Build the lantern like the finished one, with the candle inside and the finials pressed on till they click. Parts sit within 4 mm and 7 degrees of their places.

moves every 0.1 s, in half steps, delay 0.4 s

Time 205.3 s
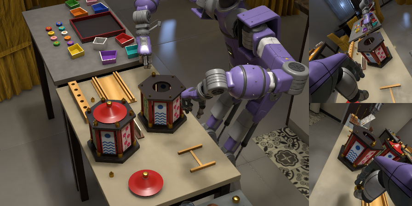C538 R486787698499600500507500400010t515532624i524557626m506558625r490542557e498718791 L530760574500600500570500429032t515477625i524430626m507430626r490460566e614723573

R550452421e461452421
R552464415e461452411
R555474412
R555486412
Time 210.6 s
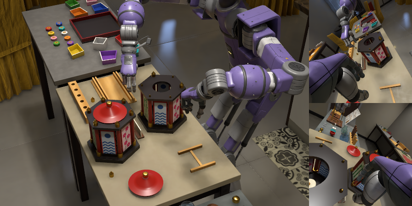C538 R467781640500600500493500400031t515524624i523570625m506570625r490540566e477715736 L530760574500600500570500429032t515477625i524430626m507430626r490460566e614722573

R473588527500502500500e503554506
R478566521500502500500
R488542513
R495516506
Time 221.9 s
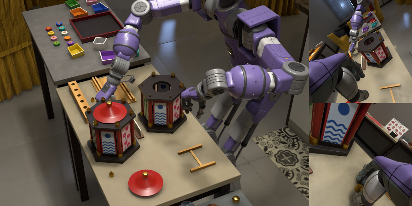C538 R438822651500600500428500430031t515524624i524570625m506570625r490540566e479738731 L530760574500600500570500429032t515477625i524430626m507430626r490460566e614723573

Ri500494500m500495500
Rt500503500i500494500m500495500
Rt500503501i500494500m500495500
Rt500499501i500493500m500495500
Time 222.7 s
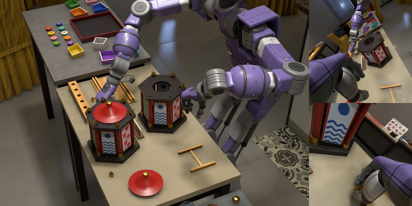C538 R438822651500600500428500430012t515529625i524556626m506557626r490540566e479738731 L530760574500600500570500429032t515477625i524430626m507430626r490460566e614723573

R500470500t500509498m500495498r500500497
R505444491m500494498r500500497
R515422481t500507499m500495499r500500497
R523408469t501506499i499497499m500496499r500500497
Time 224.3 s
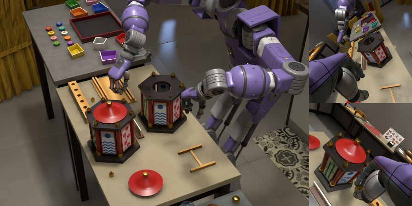C538 R462776632500600500428500431010t515531624i524555626m506557626r490543557e480708722 L530760574500600500570500429032t515477625i524430626m507430626r490460566e614722573

R601484484i499495498m499494497
R601486484
R602490482
R580504486
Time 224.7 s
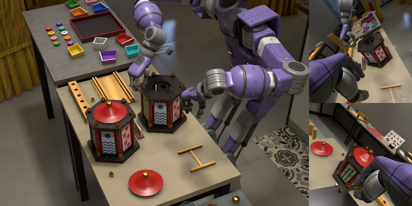C538 R484771627499600500428499431010t516532624i524555626m507557626r490543557e483703715 L530760574500600500570500429032t515477625i524430626m507430626r490460566e614722573

R545524492e514508467
R518532498e505512483
Re501504493
hold
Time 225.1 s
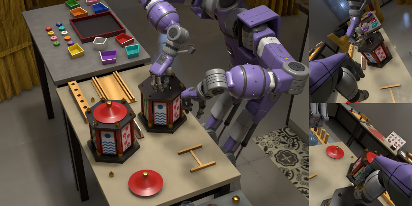C538 R506768624499600500428499431009t516531624i524554626m506557625r490543557e488701705 L530760574500600500570500429032t515477625i524430626m507430626r490460566e614722573

R500498500
hold
R500502500
R501506499
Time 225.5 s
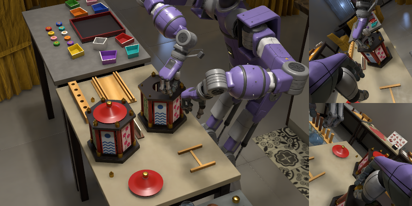C538 R509773623500600500428500431009t516531624i524554626m506557625r490543557e488703702 L530760574500600500570500429032t515477625i524430626m507430626r490460566e614723573

R503512500
R503518500
R500518500
hold
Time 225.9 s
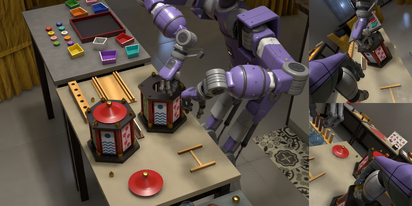C538 R509773623500600500428500431009t516531624i524554626m506557625r490543557e488702702 L530760574500600500570500429032t515477625i524430626m507430626r490460566e614723573

Rt500509498i499498500m500496499r500501499
hold
hold
Rt500505499i500499499m500498499
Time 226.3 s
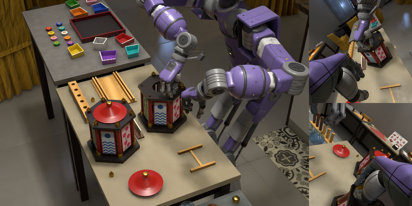C538 R510775623500600500428499430008t516531624i524553625m506556625r490543557e488704701 L530760574500600500570500429032t515477625i524430626m507430626r490460566e614723573

Rt500499500i500500499m500499500r500499501
Ri500501500m500501500
Rt500498500i500502500m500501500
Ri500503500m500502499
Rt500498500i500503500m500503500
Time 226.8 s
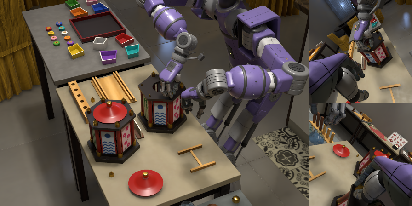C538 R510776623500600500428499430009t516531624i524553625m506557625r490543556e488704701 L530760574500600500570500429032t515477625i524430626m507430626r490460566e614723573

Rt500492499i500513500m500511500r500499503
Ri500514500r500499505
Rt499495500m500508500r500498506
Rt499500500r500499505
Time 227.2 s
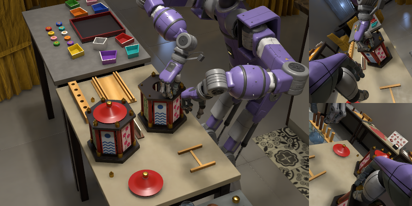C538 R510776623500600500428500430014t516528625i524556625m506559625r490543557e488705701 L530760574500600500570500429032t515477625i524430626m507430626r490460566e614723573

R500488500t499502500r500499504
R500468500t500502500r500500503
R500452500
R500446500
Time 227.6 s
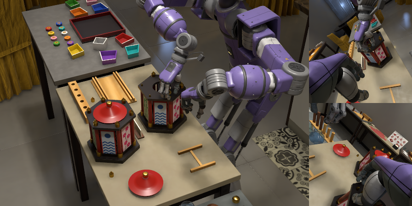C538 R510776623500600500428500430033t516521624i524569625m506569625r490541562e488705701 L530760574500600500570500429032t515477625i524430626m507430626r490460566e614723573

R500460500
R500480500
hold
hold
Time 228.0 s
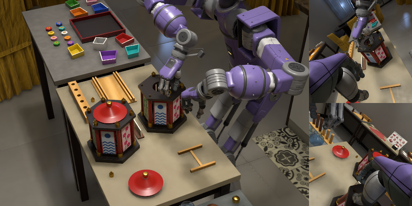C538 R510769623500600500428500430032t515523624i524570625m506570625r490540566e489700703 L530760574500600500570500429032t515477625i524430626m507430626r490460566e614723573

hold
B502502500
B509509501
B518517501
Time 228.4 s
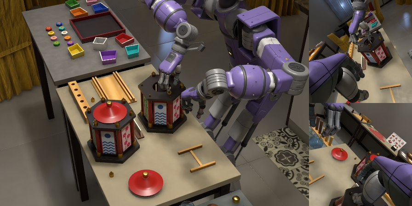C538 R510765623500600500428500431032t515523624i524570625m506570625r490540566e489699704 L530760574500600500570500429032t515477625i524430626m507430626r490460566e614723573

B526524502
B530529502
B530529502
B527525502
B519517502
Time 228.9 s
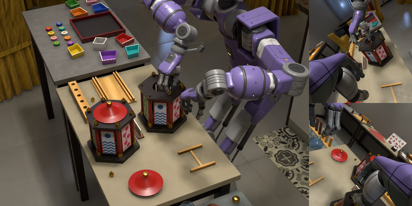C538 R508765617500600499428499430032t515523624i524570625m506570625r490540566e485699695 L528759568500600500570500429032t515477625i524430626m507430626r490460566e611723565

B509509501
hold
hold
hold
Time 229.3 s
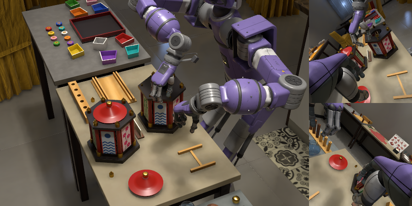C538 R502765602500600500429500430032t515523624i524570625m506570625r490540566e480699683 L522760552500600500571500429032t515477625i524430626m507430626r490460566e606723553

hold
hold
hold
hold
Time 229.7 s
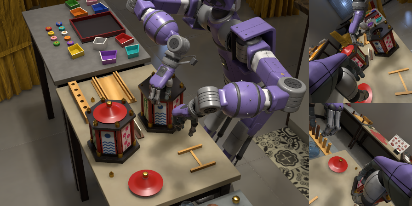C538 R501765600500600500429500430032t515523624i524570625m506570625r490540566e479699680 L522760550500600500571500429032t515477625i524430626m507430626r490460566e605723550

hold
hold
R494500519500496500500 L483512501500494500500
R487498545500490500500 L465526503500488500500
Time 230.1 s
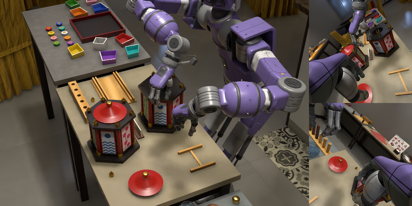C538 R501765599500600500429500430032t515523624i524570625m506570625r490540566e479699680 L521760550500600500571500429032t515477625i524430626m507430626r490460566e605723550

R477496573500484500500 L442542507500480500500
R471496592500480500500e467492611 L427554509500474500500
R468496604500476500500 L420562508500472500500
R470494605501476499500 L417562508499470501500
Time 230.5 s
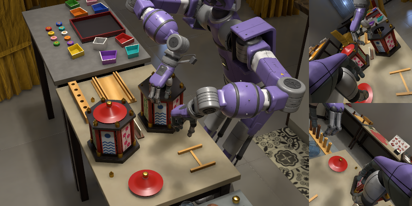C538 R500765602500600500430500428032t515523624i524570625m506570625r490540566e478699681 L519762550500600500573500431032t515477625i524430626m507430626r490460566e605723550

R470494605501476499500 L417562508499470501500
R469496606503476500500e507510644 L414564509499470501500
R467496605501476501500e523512645 L414564509499470501500
R467494605500476500500e539518645 L414566509499470501500
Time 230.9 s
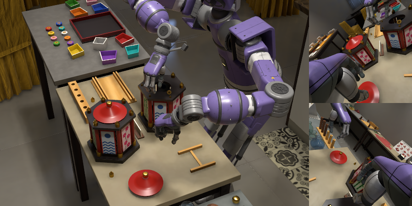C538 R493764624500600499444499417032t515523624i524570625m506570625r490540566e471699710 L502775552501600500585500448032t515477625i524430626m507430626r490460566e593727548

R469496606501478499500 L414566509499470501500
R467494608501476499500 L413564507499468501500e423522514
R467496605501476499500 L415564507499468501500
R467496602501476501500 L415562507499470501500
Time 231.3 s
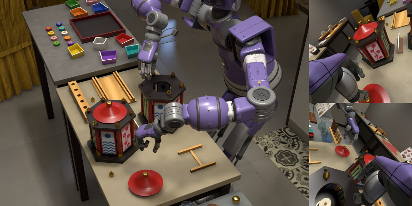C538 R487763644499600499457499410032t515523624i524570625m506570625r490540566e473701733 L486786553501600500594500465032t515477625i524430626m507430626r490460566e583731548

R467494605501476501500 L417562508499470501500
R466496607503476500500 L420560508499472501500
R467496605503476500500 L435548506499478501500
R467496605503476500500 L453536504499484501500
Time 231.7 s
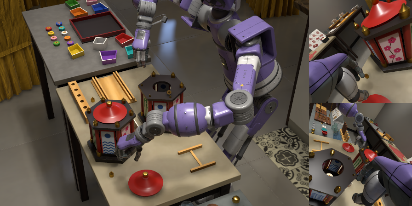C538 R480762669500600499475499403032t515523624i524570625m506570625r490540566e489712767 L466802555501600500599499489032t515477625i524430626m507430626r490460566e562738552

R468494604501476499500 L476518500499490501500
R468496601501476499500
R473496584501480501500
R483498558503488500500
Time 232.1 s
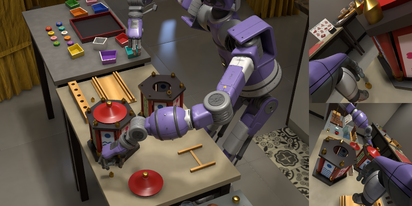C538 R473761691500600499492499400032t515523624i524570625m506570625r490540566e505722781 L452812557500600500600500505032t515477625i524430626m507430626r490460566e548744560

R489498530503494500500
hold
R499500501 L500500500
hold
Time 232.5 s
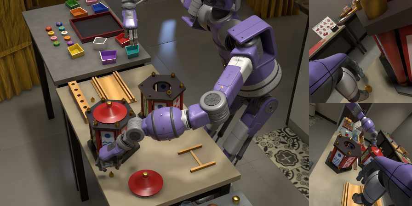C538 R468760709500600499506499400032t515523624i524570625m506570625r490540566e513725785 L451813557500600500600500507032t515477625i524430626m507430626r490460566e547745560

L500502500
L500516500
L500532500
L500540500
L500538500
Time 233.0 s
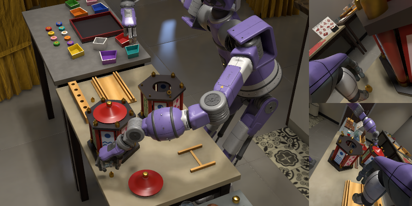C538 R467760710500600500507500400032t515523624i524570625m506570625r490540566e513725785 L451813556500600500600500507032t515477625i524430626m507430626r490460566e547745560

L501524501
L501508501
hold
hold
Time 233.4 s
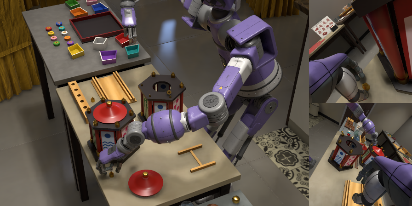C538 R467760710500600500507500400032t515523624i524570625m506570625r490540566e513725785 L451819556500600500600500507032t515477625i524430626m507430626r490460566e545749562

Lt500494500i500506500m500506500
hold
Lt500494500i500506500m500506500
Lt500495500i500506500m500506500
Lt500495500i500506500m500506500
